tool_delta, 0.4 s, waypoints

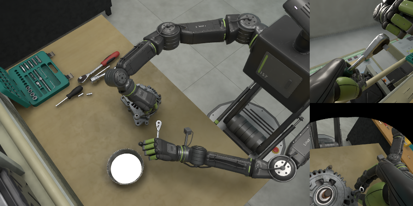R -41 1070 557, -1 100 0, 96 1 -27, 3, tips 15 38 124, 24 56 125, 7 56 125, -10 43 56, -22 42 51. L -66 1055 372, -94 34 -4, 34 94 -7, 0, tips 26 -67 106, 21 -44 62, 5 -40 64, -10 -36 59, -18 -33 50. Camera 1968, -1 88 47, 100 1 0

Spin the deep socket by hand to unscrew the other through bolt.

R501499500501500548508t500495500i500504500m500505500r500500500l500500500 L500500500500500500500t501483485i499505500m500500499r499498498l502497499
